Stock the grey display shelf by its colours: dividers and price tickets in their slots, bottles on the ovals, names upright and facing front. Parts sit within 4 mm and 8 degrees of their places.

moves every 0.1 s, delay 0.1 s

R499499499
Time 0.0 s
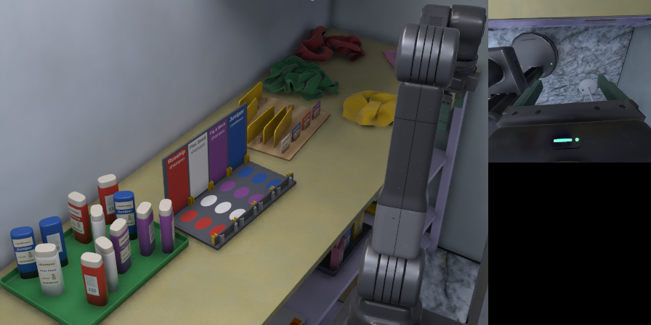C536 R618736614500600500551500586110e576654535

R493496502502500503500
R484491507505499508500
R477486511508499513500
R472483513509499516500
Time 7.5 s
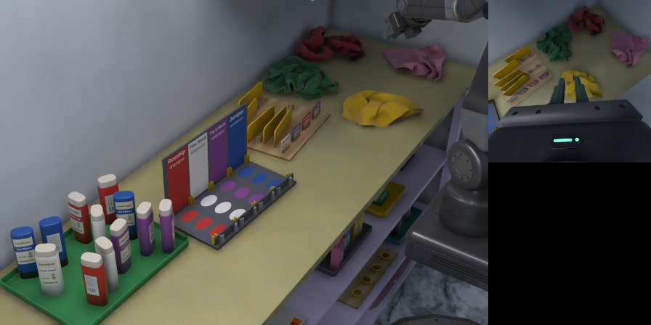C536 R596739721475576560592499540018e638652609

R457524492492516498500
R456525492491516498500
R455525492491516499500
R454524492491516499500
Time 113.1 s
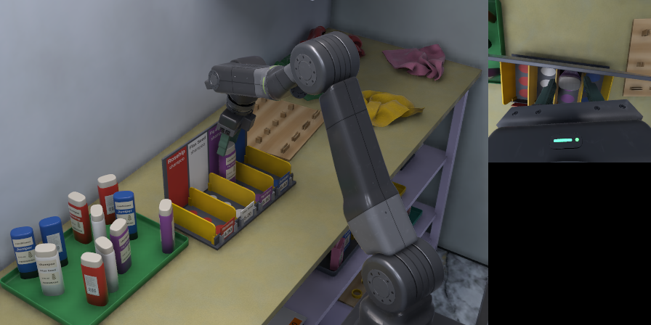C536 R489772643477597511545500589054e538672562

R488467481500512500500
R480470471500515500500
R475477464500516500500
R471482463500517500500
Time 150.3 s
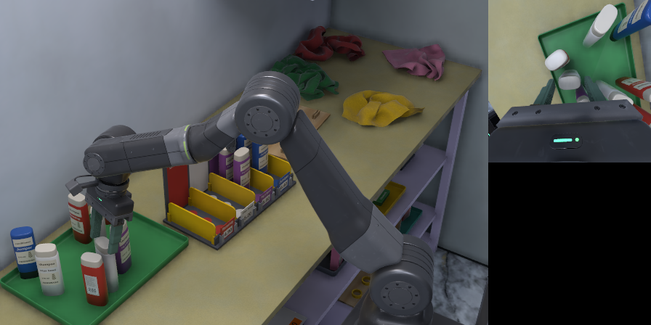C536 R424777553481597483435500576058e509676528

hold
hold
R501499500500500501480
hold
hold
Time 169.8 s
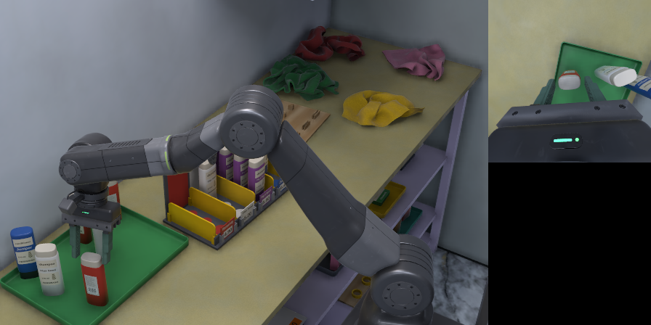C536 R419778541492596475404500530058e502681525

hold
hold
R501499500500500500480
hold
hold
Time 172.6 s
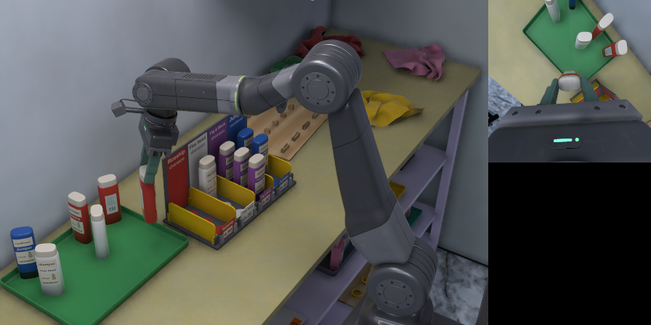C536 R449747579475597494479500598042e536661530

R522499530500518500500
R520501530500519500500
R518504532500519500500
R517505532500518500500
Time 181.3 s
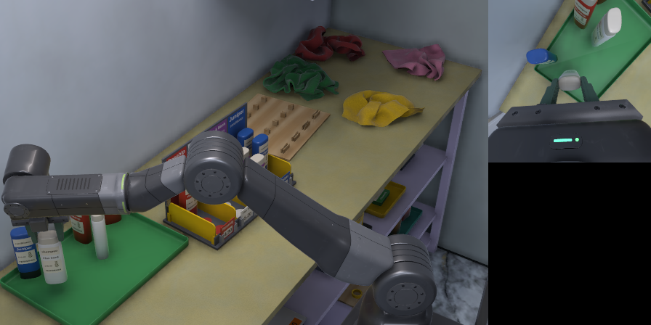C536 R399766553496597526599500516042e490694517

R543478525500487500500
R546485526500486500500
R547488527500486500500
R548491527500487500500
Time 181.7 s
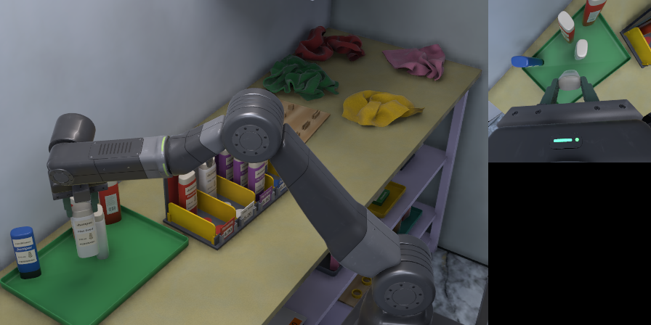C536 R418759564490596524593500537042e508676521

R548492527500487500500
R547491526500486499500
R547491526500486499500
R547492527500487500500
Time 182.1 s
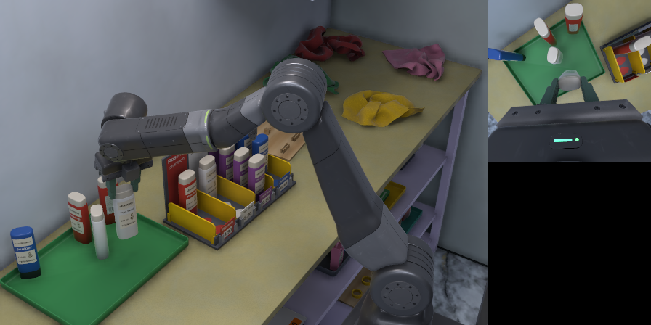C536 R439756576486597522583500555042e524665525

R548492527500487500500
R547492527500487500500
R547492527500487500500
R545493530500487499500
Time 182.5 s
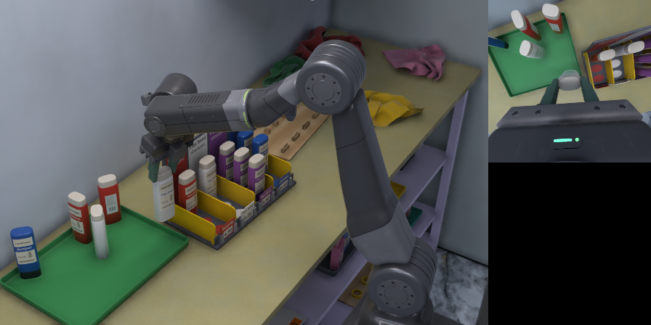C536 R459753588481597518570501571042e539659528

R543495532500488499500
R540498536501493500500
R537501540501497500500
R532506543
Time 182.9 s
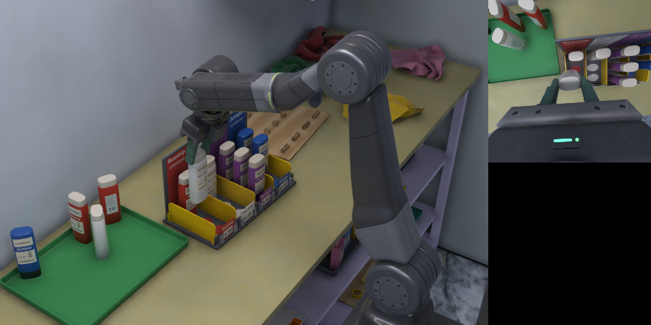C536 R477752604479596516561500579042e546658533

R527513543
R520524535
R514533524
R508530512
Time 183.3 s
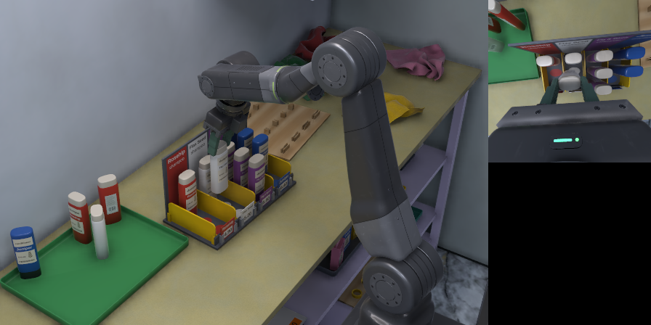C536 R486763620479597516561500579042e543661543

R503521503
R501510499
hold
hold
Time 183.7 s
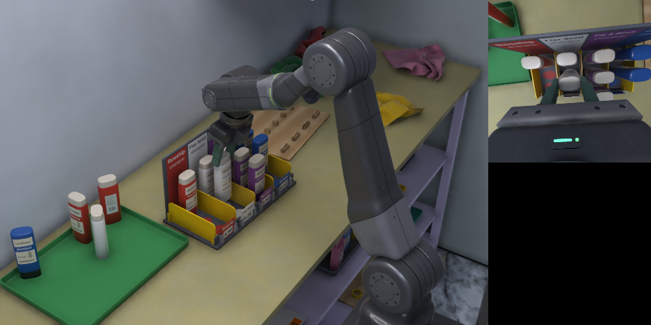C536 R487769621480597516561500579042e542663545

hold
hold
hold
R500499498
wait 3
R500505499
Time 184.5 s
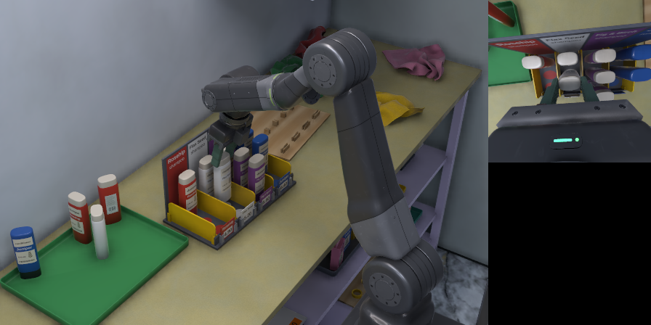C536 R486769621480597516561500579042e542663545

R500512499
R501515499
R501513499
R501508499
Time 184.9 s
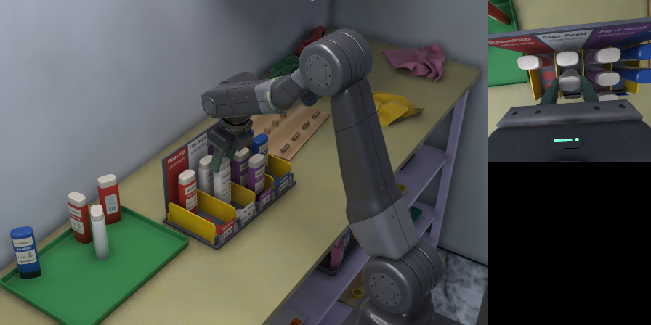C536 R486774621480597516561500579042e539664547

R501504499500500500512
R501502499
hold
hold
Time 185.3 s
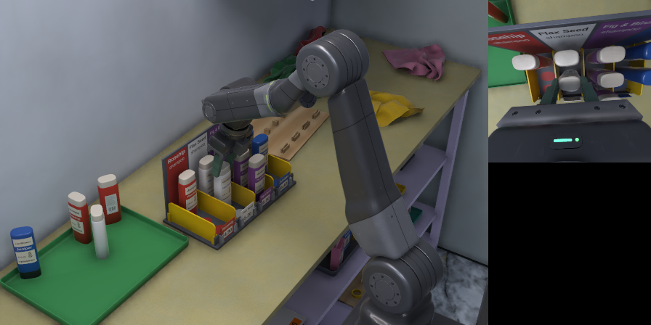C536 R486776621479597516561500579042e539665548

hold
hold
hold
hold
hold
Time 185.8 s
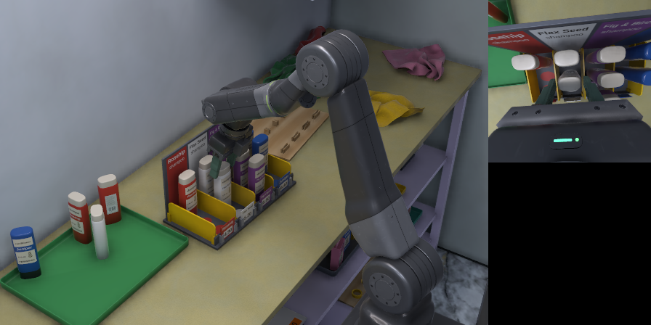C536 R486776621480597516561500579054e539665548

R500488499
R498476498500501500504
R488467494501506501500
R475463490501512502500
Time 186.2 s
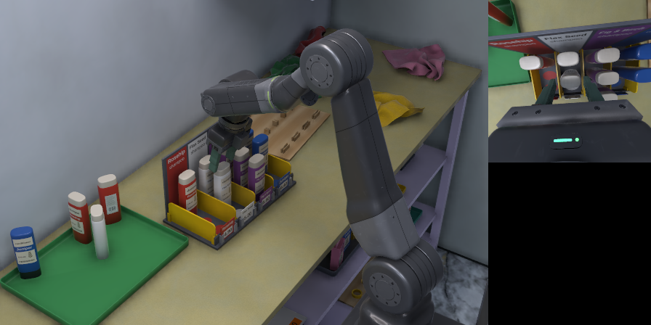C536 R484768620480596517564500576058e541663544

R463467486501515502500
R456474484502517502500
R452481483503518502500
R450485484503518502500
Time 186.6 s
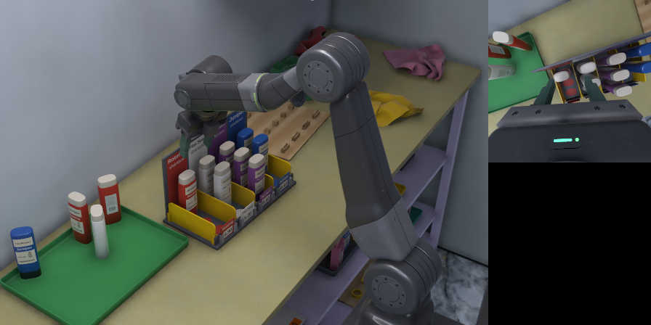C536 R468757614482595524579500561058e538662540

R449491486502518502500
R449496487502518502500
R449499487503518501500
R449502486503518501500
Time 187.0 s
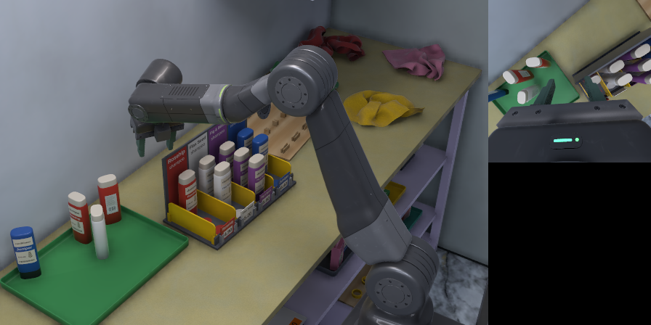C536 R442753607489594532594499533058e520670537

R449505485503518502500
R450507484503517501500
R451509482503517501500
R453512482503518501500
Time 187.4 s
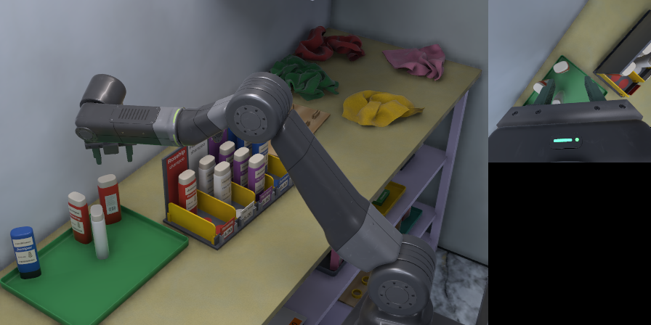C536 R420757600498592538600500507058e501685536

R457517483503517501500
R462521485503515500500
R476520490502511500500
R490516496501507500500
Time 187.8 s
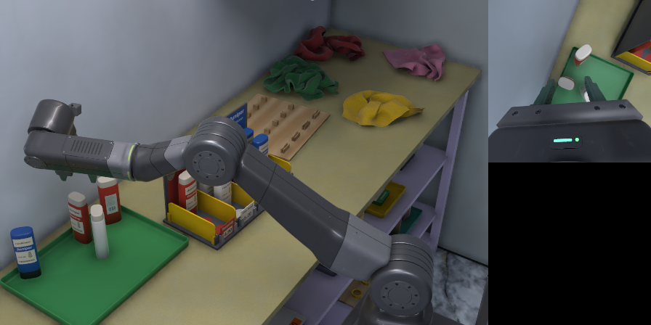C536 R404764594507591541599499485058e487702534

R499507500
R501503500500501501500
R501499500
hold
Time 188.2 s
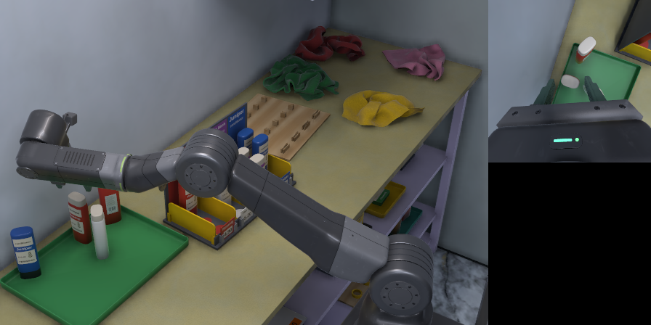C536 R403768594508591542598500480058e483709534

R501500500
R501507500
R502515500
R502520500
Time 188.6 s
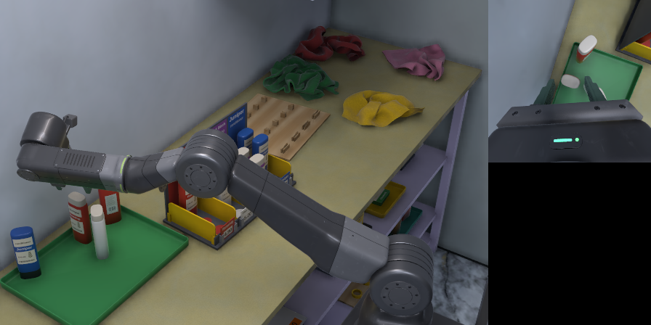C536 R402771593508591541598500481058e482709534

R502519500
R501512500
R501505500
hold
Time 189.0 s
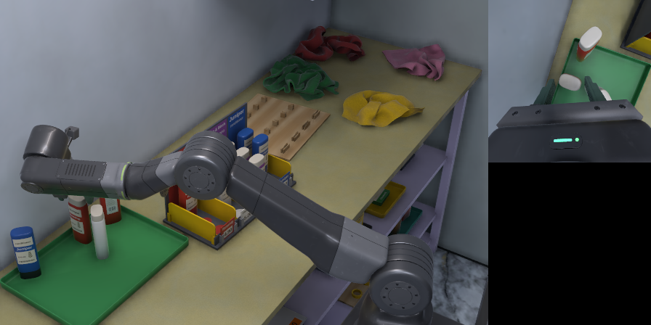C536 R402777594508591542598500481058e482710534

hold
R501499500500500500481
hold
hold
hold
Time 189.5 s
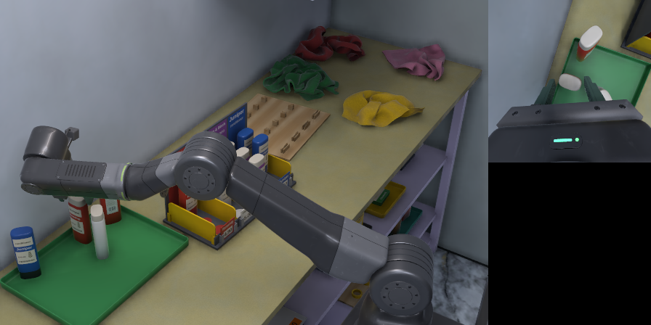C536 R402777593508591542598500481043e482711534

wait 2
R502499500500500500496
R502497500
R502488500500499500500
R501475501500497500500
R501461501500491500500
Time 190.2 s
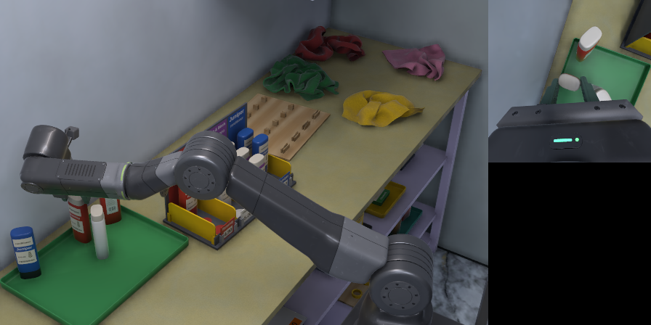C536 R403774593508591542598500482042e483709534

R503451501500485500500
R509446503500482500500
R514447505500481500500
R523453509500481501500
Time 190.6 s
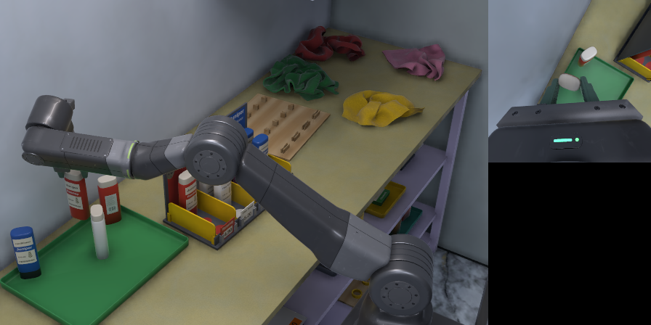C536 R404754594498591542600500505042e492695533

R532460511500481500500
R542470510500481500500
R547480509500481500500
R551488504500481500500
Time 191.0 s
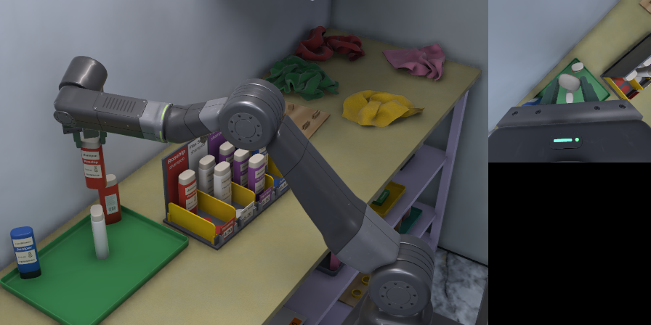C536 R419739599485591540594500534042e512675533

R552495499500481500500
R553501495500481500500
R552506492500481499500
R552509491500481499500
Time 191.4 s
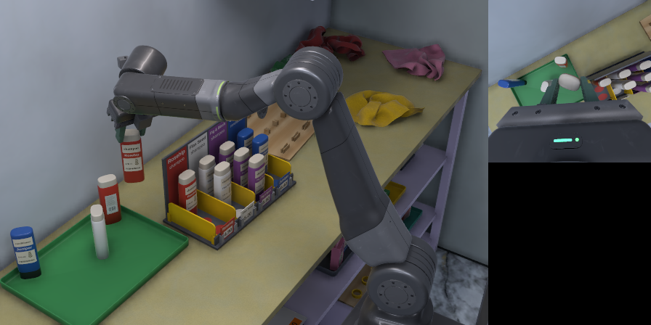C536 R442738598474590534580500560042e535661529

R551512491500482499500
R550515496500481499500
R547520502500481500500
R537526513500481500500
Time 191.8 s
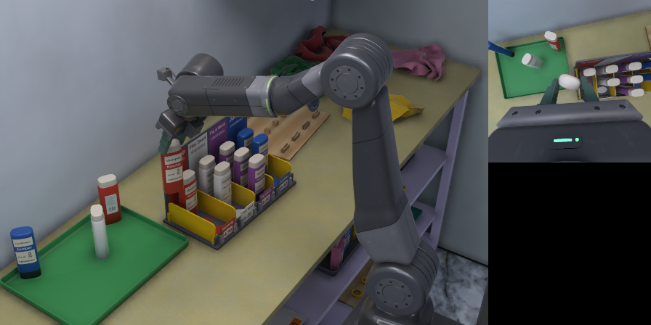C536 R464744596466590525559500581042e551656526

R526531521500482499500
R515538521500482499500
R508541515500483499500
R504534508500487500500
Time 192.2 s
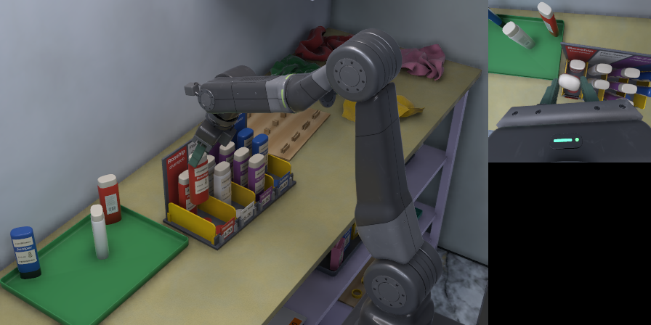C536 R474760604460591515535500594042e546658535

R502522502500491500500
R502510499500495500500
hold
hold
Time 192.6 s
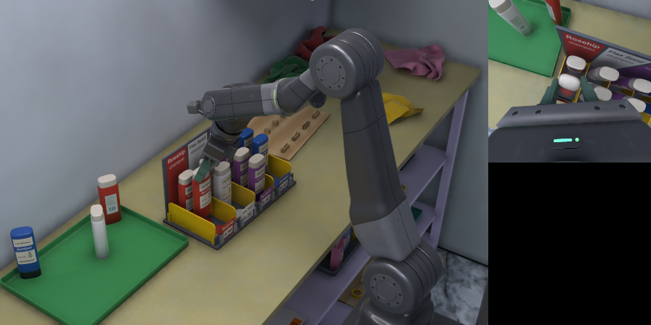C536 R474768605459591510524501597042e544660539

hold
R500505498
R500512498
R500515499
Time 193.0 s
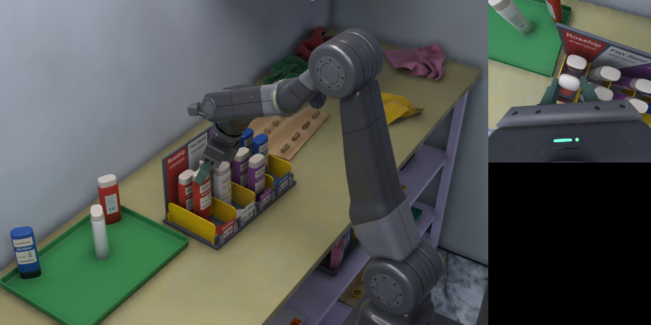C536 R474771605459591510524500597042e543661540

R501513499
R501508499
R501504499500500500513
hold
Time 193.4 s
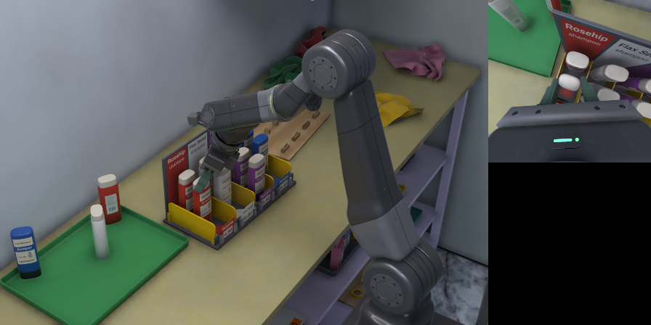C536 R474776605459591510524500597042e541662542

R501500499
hold
hold
hold
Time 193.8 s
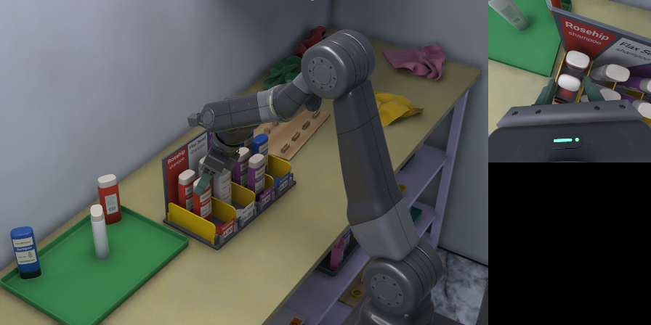C536 R474776605459591510524501597055e540662542

hold
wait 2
R500489499
R499478500500500500487
R491467500500499500500
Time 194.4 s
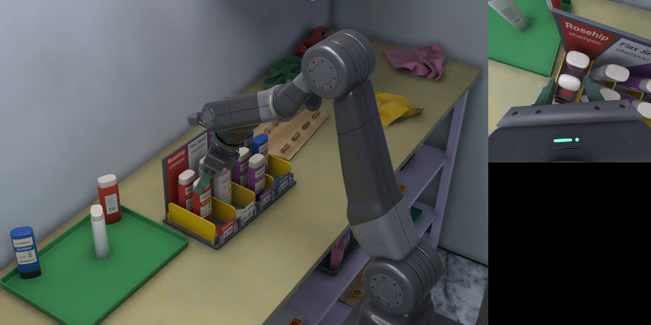C536 R474774605459591510524501597055e541662541

R481460500500496499500
R470462501500491498500
R461469502500486497500
R455482504500483496500
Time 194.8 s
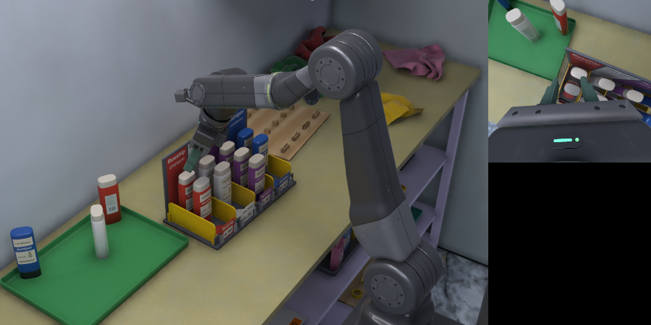C536 R464757606461592506514500599042e540662540

R451492506500482496500
R450501507500483496500
R450507507500483496500
R451511505501483497500
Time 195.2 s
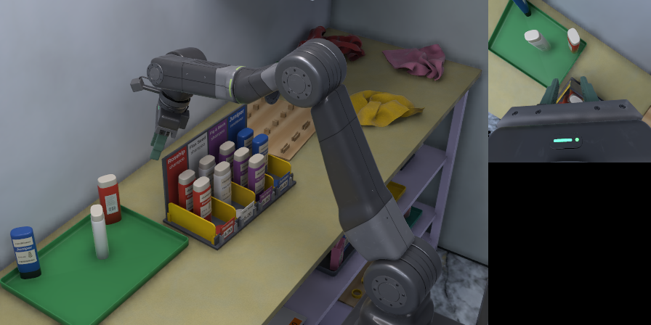C536 R442755608467594496488500599042e522674549

R453514503501483497500
R457517502501484497500
R463521502502486497500
R477520502502489498500
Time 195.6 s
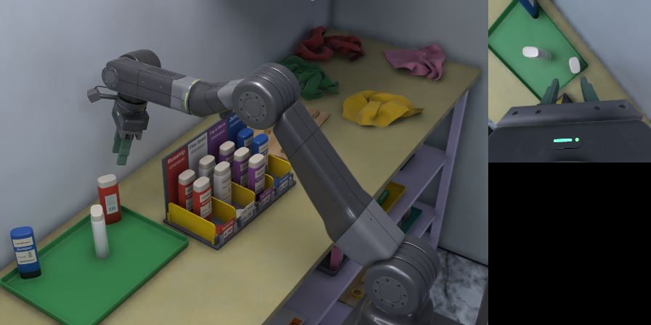C536 R422762610475596489463500593042e504692555

R490516500501493500500
R498508500500497501500
R500502499500499500500
hold
